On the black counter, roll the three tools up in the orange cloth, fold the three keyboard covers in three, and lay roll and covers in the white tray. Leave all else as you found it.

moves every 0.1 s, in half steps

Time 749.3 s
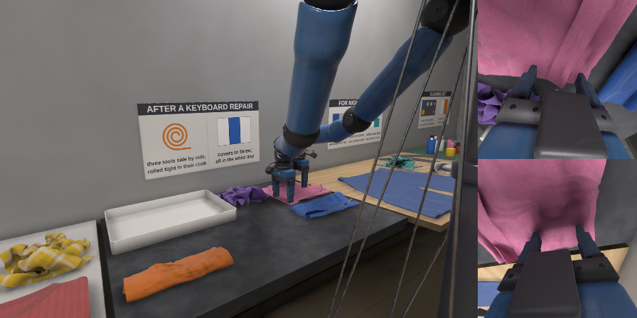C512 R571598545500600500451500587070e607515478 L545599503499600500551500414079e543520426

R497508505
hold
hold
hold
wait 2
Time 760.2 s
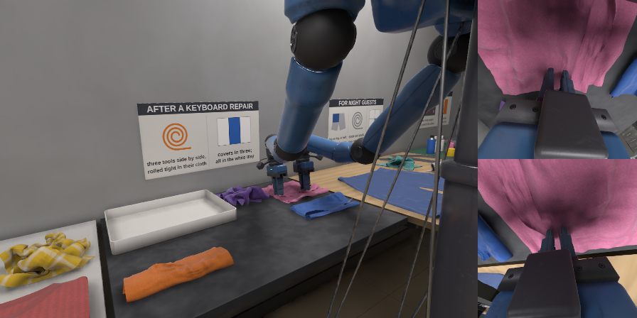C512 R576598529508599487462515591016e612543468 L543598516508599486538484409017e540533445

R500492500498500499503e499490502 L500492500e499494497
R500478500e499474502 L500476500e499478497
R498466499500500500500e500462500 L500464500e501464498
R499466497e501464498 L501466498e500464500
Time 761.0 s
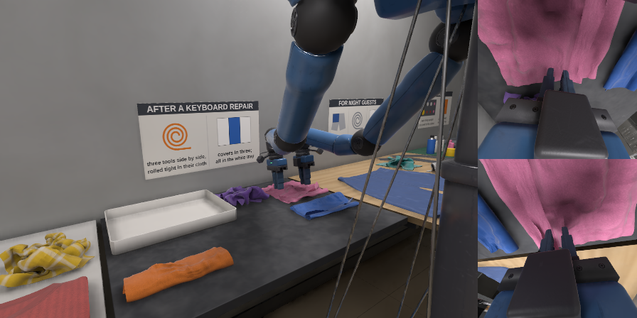C512 R576591529508599486462516591019e612536468 L543591516508599486538484409017e540525445

hold
hold
hold
R503498495502498501494 L502498492502498501494
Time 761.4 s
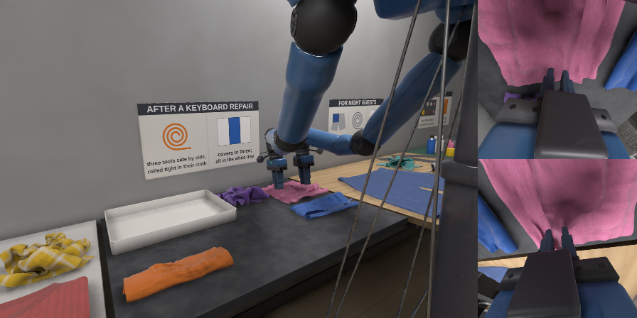C512 R576591529508599486462516591019e612536468 L543591516508599486538484409017e540525445

R509498492503496502500 L506498485503496502500
R515496486507494504500 L511498474507494504500
R519492483509492505495 L514494464509492505497
R523492481509492505500 L517494459508492507500
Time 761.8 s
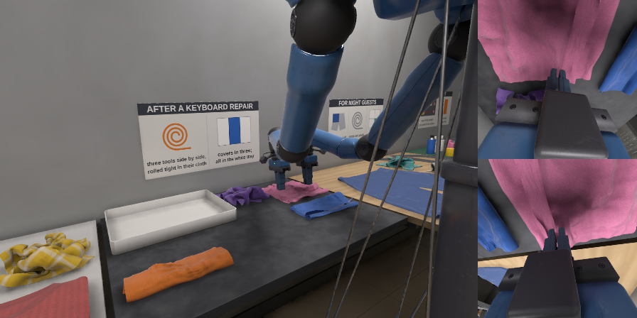C512 R579591527506599491457510590007e615540463 L545591511506599491543490410005e541534436

R523494481508492507497 L516496461508492507497
R523502481506494506500 L515502462507494504500
R520506482507494504500 L516506468507498504500
R520510482507496504500 L515508470505500503500
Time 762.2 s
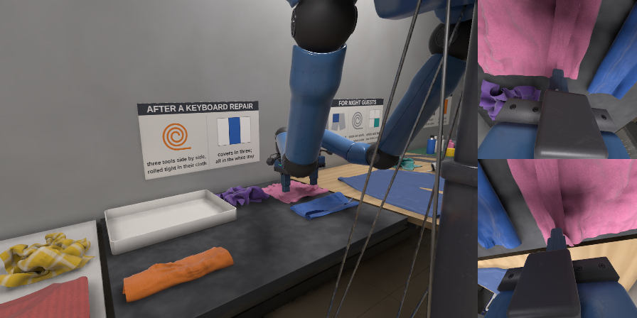C512 R584590523502600497452503588000e621546455 L549591503502600498547497412000e543542425

R519510483505496503500 L514510469505500503500
R515512486503498502500 L512512472
R512514488503498502500 L509514480503500502500
R506516494 L506518490
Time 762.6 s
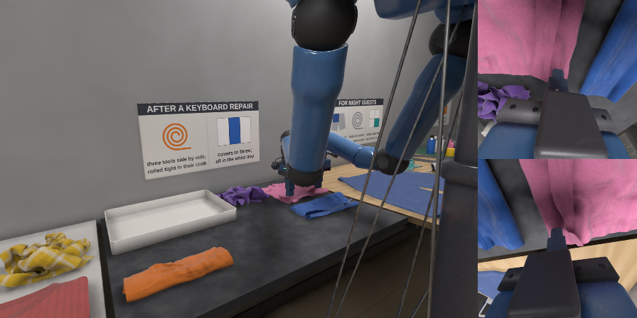C512 R588593519499600501450499587000e624549449 L551593497500600501547501412000e544546418

R502520497 L502520497
R500520500 L500520500
R500518500 L500520500
R500514500 L500514500
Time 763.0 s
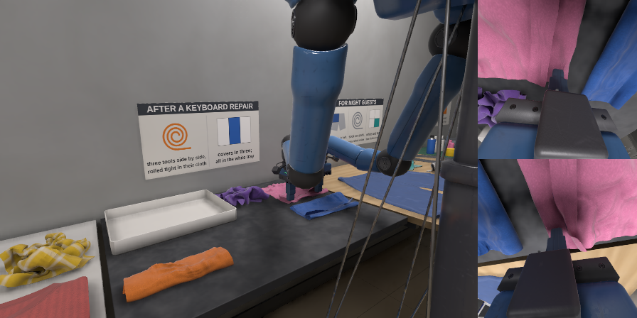C512 R588598519499600501450499587000e625549448 L552598497499600501547501412000e544546417

R500510500 L501508498
R500504500 L500504500
hold
L500502500
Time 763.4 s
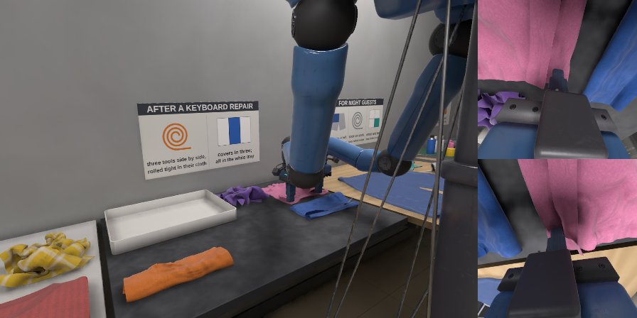C512 R588599519499600501450499587000e625549448 L552599497499600501547501412000e544546417

hold
hold
hold
R500500500500500500507 L500502500500500500507
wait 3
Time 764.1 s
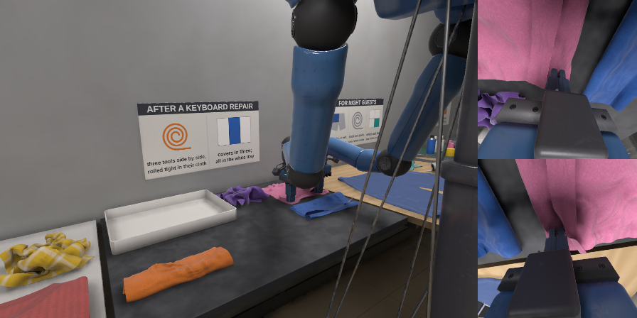C512 R588599519499600501450499587004e625549448 L552599497499600501547501412004e544546417

R500502500500500500510 L501502498500500500510
L500502500
R498500503500500500510 L499502502500500500510
R496500507 L497502505
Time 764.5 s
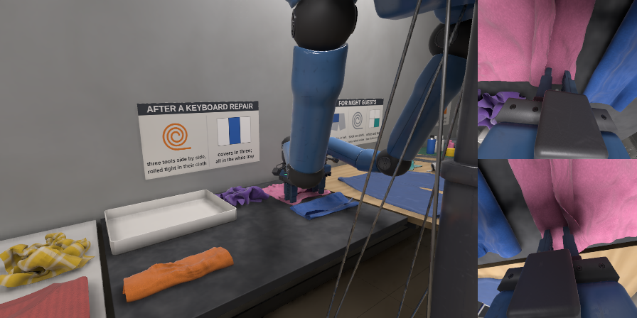C512 R588599520499600501450499587024e625549449 L552599497499600501547502412024e544546417

R495500509500500500509 L495502509498500499510
R495500509 L494502510
R495502509500500500510 L495502509500500500509
R495500509 L494502510
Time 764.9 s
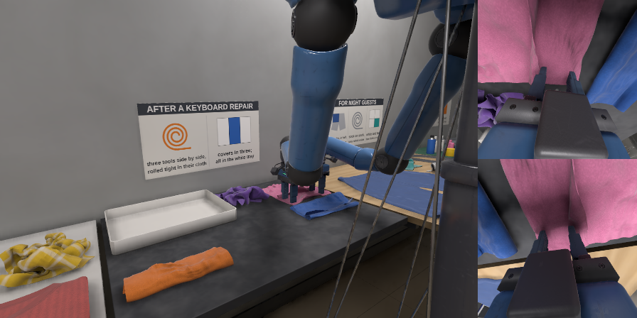C512 R586599521499600501450499587043e624548450 L551599499500600501547501412043e544545419

R495500509500500500509 L493502508500500500509
R494500510 L493502508
R494500510500500500509 L494502510500500500510
R495500509 L494502510
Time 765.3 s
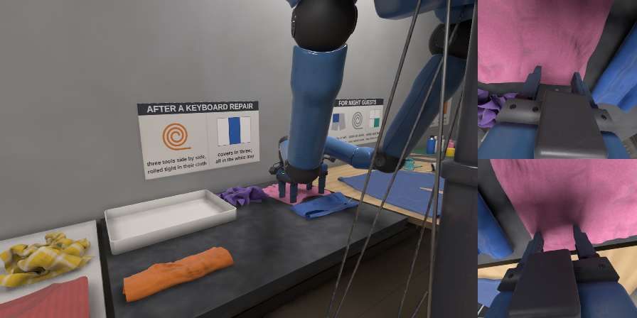C512 R585599523499600501450499587061e623547452 L549599501500600500547500412061e544544421

R495500509500500500510 L494502510502500501509
R494500510 L494502510
R494500510500500500509 L495502509500500500510
R495500509 L494502510
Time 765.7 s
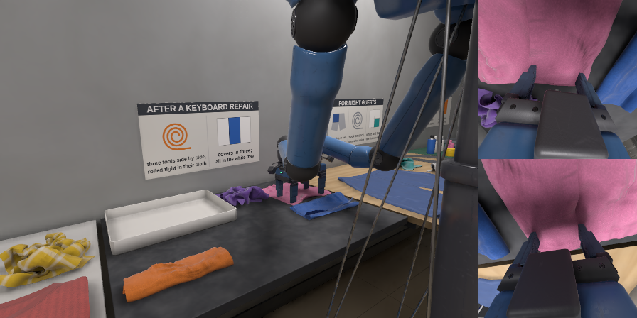C512 R584599526500600501450499587080e621546455 L548599503500600500547501412081e544543423

R495500509500500500510 L494502510500500500509
R494500510 L494502510
R494500510500500500504 L495502509502500501505
R495500509 L494502510
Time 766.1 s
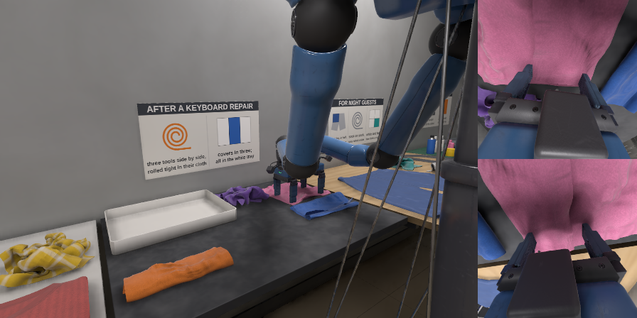C512 R583599528500600500450499587094e620545457 L547599505499600500547501412094e543542425

R495500509 L494502510
R495500509 L495502509
R496500507 L495502509
hold
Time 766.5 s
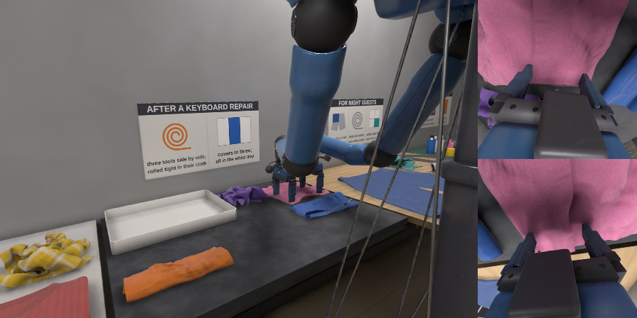C512 R582599529500600500450499587094e619544458 L546599507499600500547501412094e543541427

hold
hold
R499496502 L499496502
R498488503 L499490502
R497478505 L496480502
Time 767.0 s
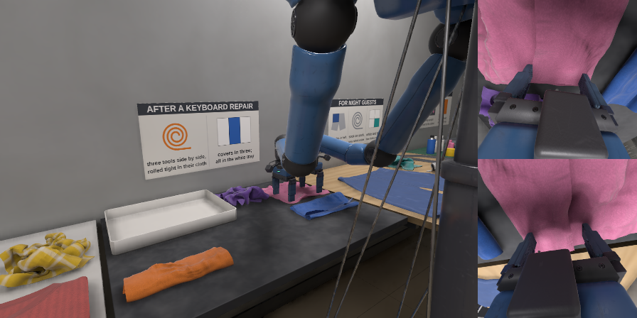C512 R582598530500600501450499587094e619544459 L546598507499600501547501412094e543541427

R497472505 L495470504
R492468514 L490466513
R486468524500498500494 L483468520500498500494
R479470536500496500500 L476472530
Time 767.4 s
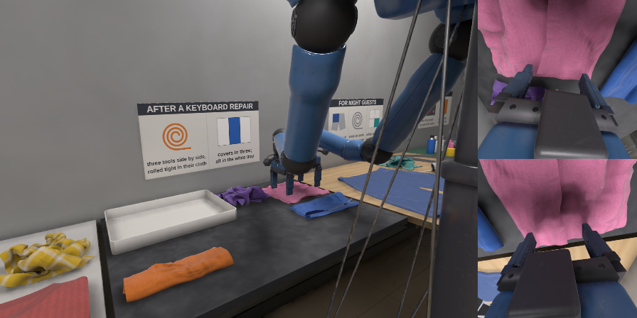C512 R580591533499600501450499586094e617541462 L544591510499600501547501412094e542539429

R471474546 L470474540500496500500
R469474549500496500500 L467474545500496500500
R471474550 L467474545500496500494
R471474550500496500494 L467474545500496500494
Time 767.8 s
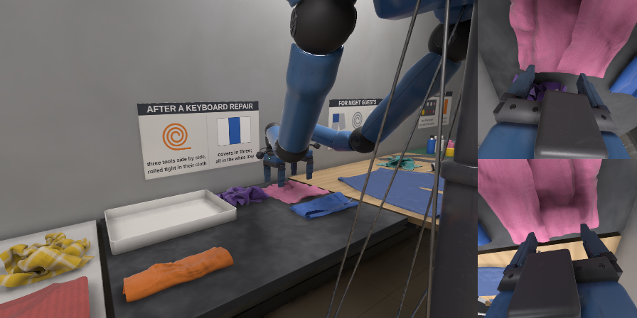C512 R574585544500600500448500585088e611532473 L537585519499600501550501413086e539531439

R471474550500496500500 L465474544500496500494
R472474548500496500494 L469474542500496500494
R473476542 L471476538500496500494
R479482532503498499494 L478482529500498500494
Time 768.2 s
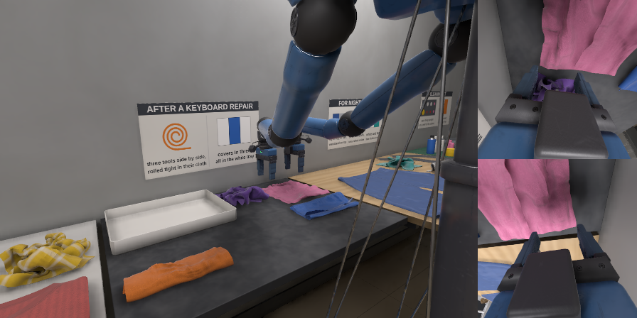C512 R567580554500600500445500584076e605518484 L530580529500600500552500415074e536520449

R488488521 L485488517500500500494
R495494509500498500494 L493494508500500500494
L499498502500498500494
R502498501500500500494 L501500498500500500494
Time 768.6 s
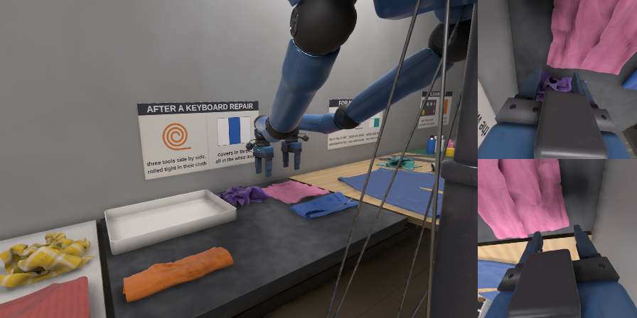C512 R566579557500600500444500583064e603513487 L528579531500600500553500415062e535516452

L501498498502500501494
R500500500500500500494 L500500500500500500494
L500500500500500500494
R500500500502500501494 L500498500500500500494
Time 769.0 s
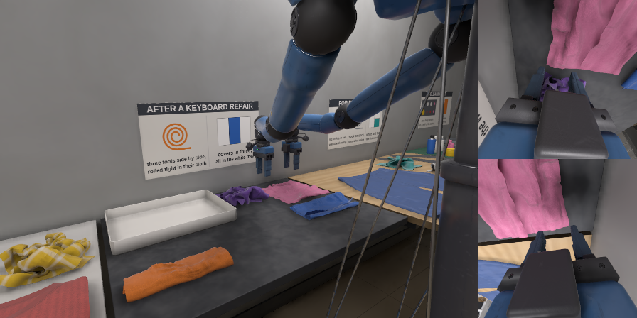C512 R566579557501600500444500583052e603513487 L528579531500600500553500415050e535517452

R500502500 L501504498500500500494
R501514498500500500494e500514500 L501516498500500500494e499518497
R500532500e499530502 L500532500500500500494e499534497
R500544500500500500494e499540502 L500544500500500500494e498544499
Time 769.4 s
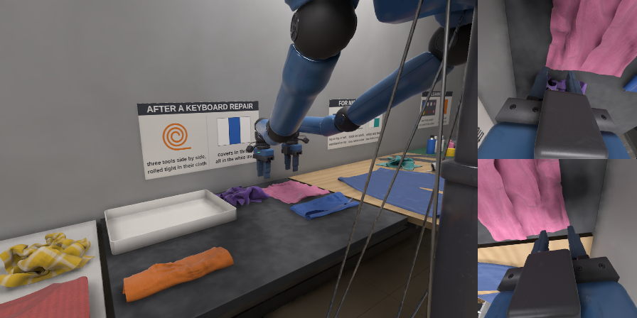C512 R566583557500600500444500583040e603517487 L528583531500600500553500415038e535520451

R499546502e499540502 L499546502500500500494e500542500
R500544500e500540500 L500542500e500542500
R501532498e500542500 L500530500e498542499
R501514498e500526500 L500514500e498526499
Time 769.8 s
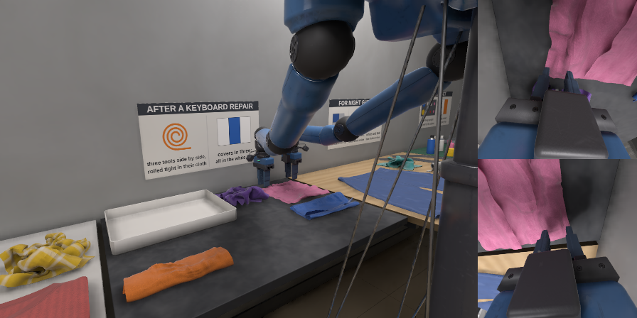C512 R566592557500600500444500583034e603526487 L528591531500600500553500415032e535529451

hold
hold
hold
L501502498
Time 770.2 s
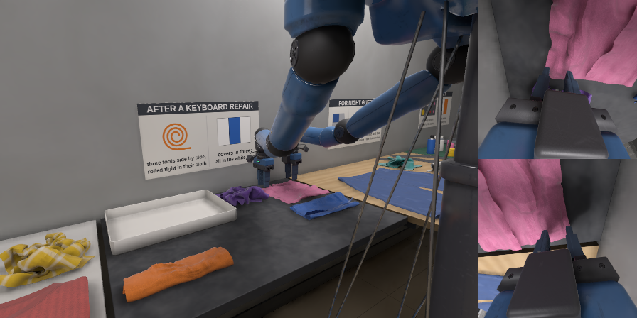C512 R566592557500600500444500583034e604527487 L528592531500600500553500415032e535530452

hold
R500502500 L500504500
R499506502498498499500 L498506499
R498512503497496501500 L497512501499502497500
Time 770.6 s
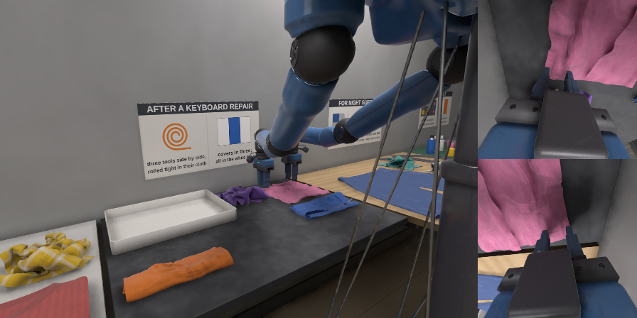C512 R566593557500600500444500583034e603526487 L528593531500600500553500415032e535530452

R498516503497496501500 L496518500
R499516502498496499500 L497516501498502499500
R499514502 L500516500
R498514499 L500514500
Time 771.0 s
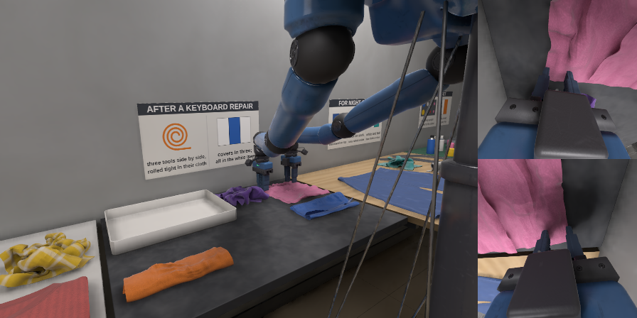C512 R565597558501600499441502581034e602521490 L527597531501600499551498414032e534528453

R501514498 L501514498
R501512498 L500510500
R500508500 L500508500
R499504502500500500497 L501506498
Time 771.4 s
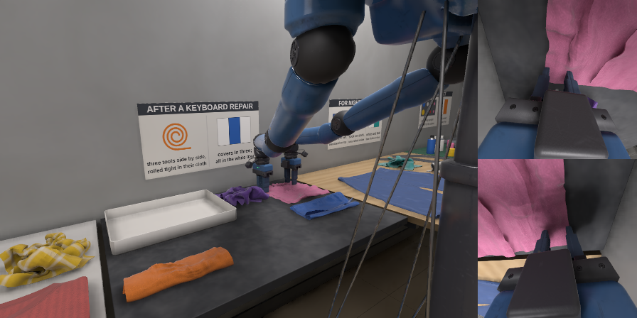C512 R565599558501600499441501581034e602519491 L527599531501600499551499414032e534527454

R500504500500500500496
R500504500500500500508
hold
hold
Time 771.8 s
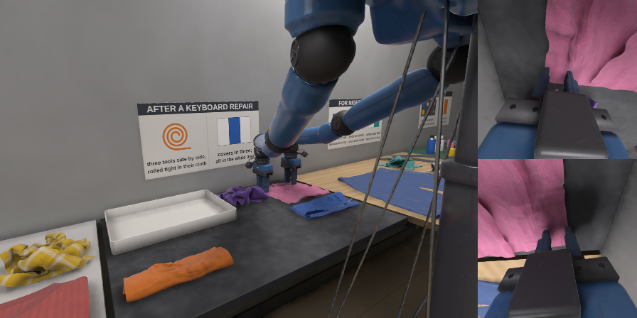C512 R565599558500600499441501581030e602520491 L527599531501600499551499414032e534528453

hold
hold
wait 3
R501504498498500499494 L501506498498500499494
R502504497 L502506497
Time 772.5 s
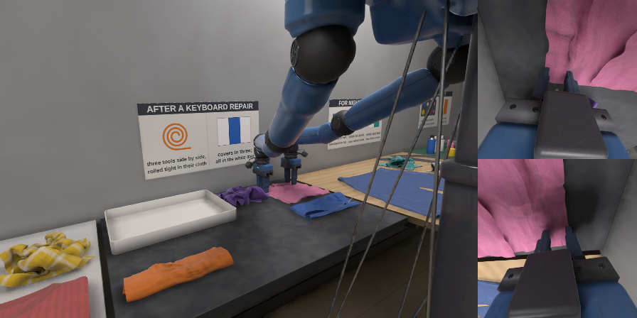C512 R565599558500600499441501581032e601519491 L527599531501600499552499414032e534527453

L503506495
R503504495498500499494
R504504493 L503506495498500499494
R503504495500500500495 L504506493
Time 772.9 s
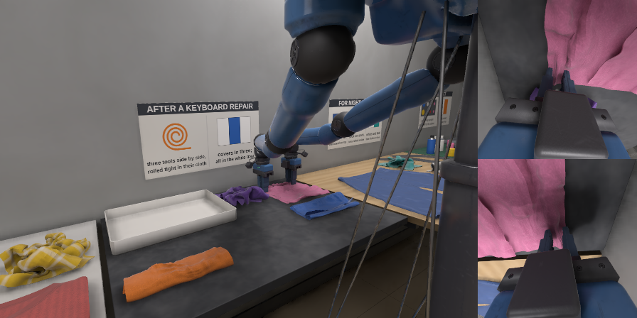C512 R566599557501600499441501581022e602522490 L527599531501600499552499414020e534528453

R505504496 L504506493498500499494
R505504496498500499496
R503504495 L501506494498500499496
R503504495498500499497 L502506492
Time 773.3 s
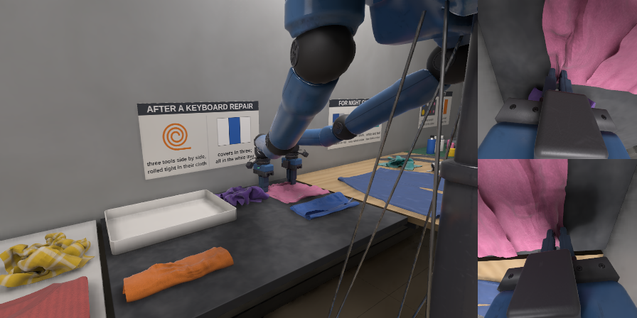C512 R566599557501600499441501581013e603524489 L528599530501600499552499414010e534530452

R503504495498500499496 L502506492500500500497
R503504495500500500497 L503506495
R503504495 L503506495498500499497
R503504495498500499497 L503506495
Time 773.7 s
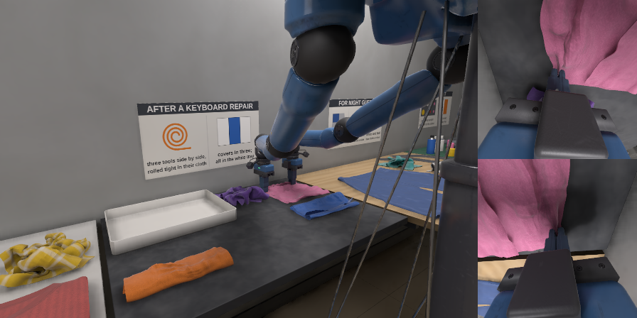C512 R566599556500600499441501581005e603526487 L528599529501600500551499414003e534531451

L503506495
R504504498
hold
R502504497 L500506496498500499504
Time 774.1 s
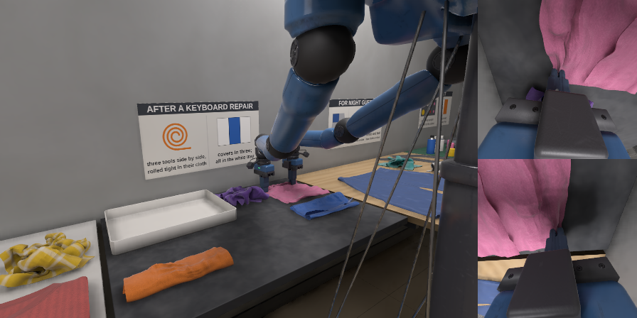C512 R567599556501600499441501581002e604527487 L529599529501600499551499414003e535532450

R502504497500500500504
R501504498
hold
hold
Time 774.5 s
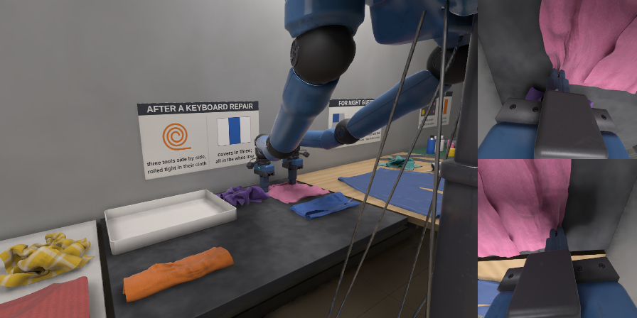C512 R567599556501600499441501581002e604527487 L529599529501600499551499414003e534532450

hold
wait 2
R502498497500504500500 L502500497501500503500
R503492495501508503500 L503494495502502504500
R506480494506512506500 L504480493507502504500
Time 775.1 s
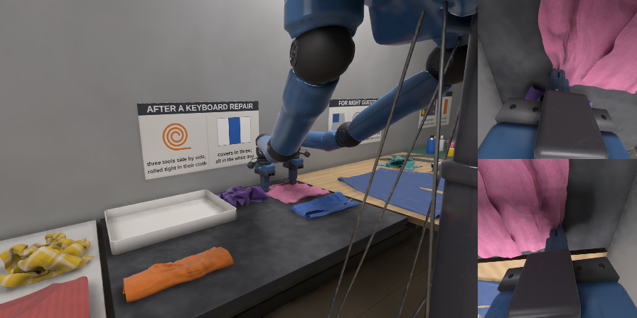C512 R567598555499600500445499583002e605530485 L529598529499600501551501414003e535534449

R509468489512514507500 L506468490510502506500
R512464479516510509500 L510466483516502509500
R515466474517504510500 L514468480517502510500
R518474473519502511500 L514474480519500511500
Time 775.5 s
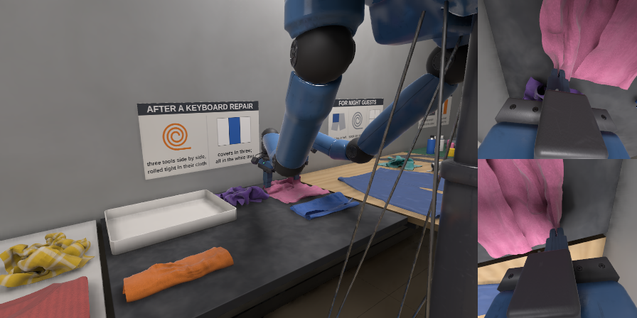C512 R570590551492599513451485586002e611544475 L531591525493599513549515414003e538544440

R517480475521502512500 L514480480521500512500
R517486475522500513500 L515486479522500513500
R520488474522500513500 L514488480522500513500
R521492473522500513500 L517492480522500513500
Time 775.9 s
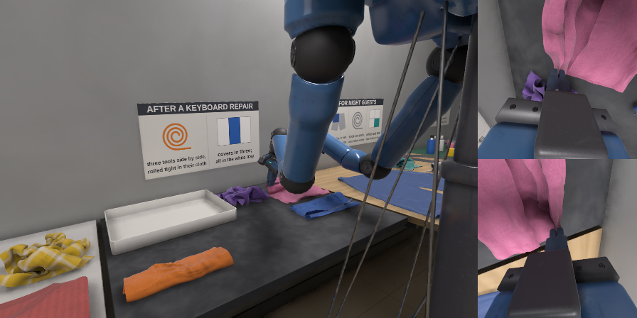C512 R574587545483594529454466582002e618555462 L534588521484594530547534418003e542554428

R519494472522500513500 L517496480522500513500
R519500472522500513500 L517500480522500513500
R519504472522500513500 L516502477522498513500
R520506470522500513500 L517506475522500513500
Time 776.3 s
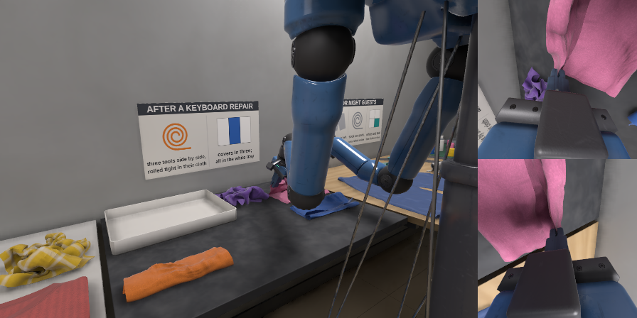C512 R578587539475587543457450575002e626564447 L538587516475587543543550425003e544561415

R521508468522500513500 L517510475522500513500
R521512468521500512500 L517512475521500512500
R521516468520500509500 L519514476521500512500
R521516468520500509500 L519516476519500511500
